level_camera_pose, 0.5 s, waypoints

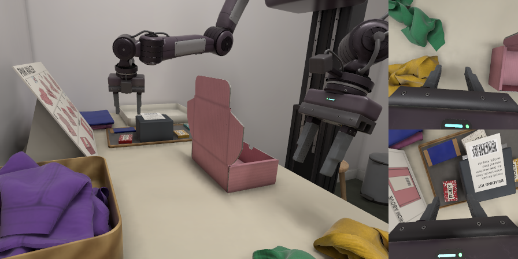R -219 173 832, -5 97 23, 98 1 18, 58. L 214 163 401, -32 94 -13, -38 0 92, 50. Base. Camera 290, 1 27 96, 100 -4 0
R445543458495597523598501518058 L553541350468594487462500592050 B500500500

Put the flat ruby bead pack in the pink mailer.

R444544458495597523598501518058 L552541350468594487462500592050 B501500500
